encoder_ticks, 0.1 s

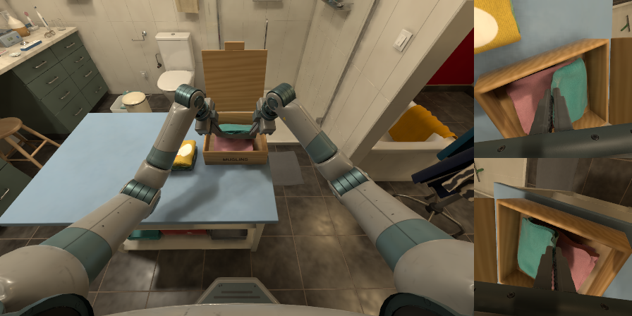R joints 49 16 -39 93 -141 94 126, 733 -71 96, 38 25 -89, -91 -8 -42, 4. L joints 44 9 -26 94 30 -100 -63, 733 80 96, 39 -24 -89, 91 -8 42, 5. Torso joints 767. Base. Head 0 50. Camera 134 0 637, 64 0 -77, 0 -100 0
2606,2227,1605,3107,446,3115,3484,4,2544,2148,1747,3115,2385,906,1326,5,767,0,0,2048,2046,2616

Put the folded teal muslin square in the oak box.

2595,2227,1605,3107,458,3127,3490,4,2532,2148,1747,3117,2394,890,1333,5,767,0,0,2048,2046,2616
